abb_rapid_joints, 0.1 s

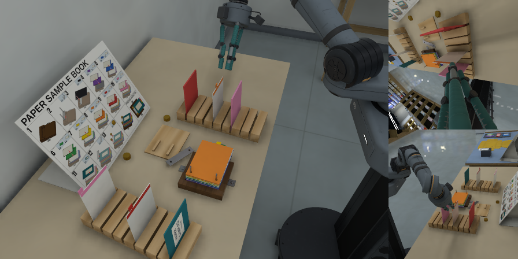R joints 4 51 58 58 -11 112 -110, 529 -233 188, 10 59 -80, 27 -79 -55, 23. Torso joints 846. Base. Camera 514 709 832, 9 -69 -72, -99 -13 0
MoveAbsJ [3.7,51.0,58.2,57.9,-11.2,111.7,-110.3], vmax, fine, tool0;
g_MoveTo 23.0;
Set_torso [846.5];
Set_base [0.0,0.0,0.0];

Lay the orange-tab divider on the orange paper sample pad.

MoveAbsJ [1.6,53.1,58.8,59.2,-9.8,109.2,-109.9], vmax, fine, tool0;
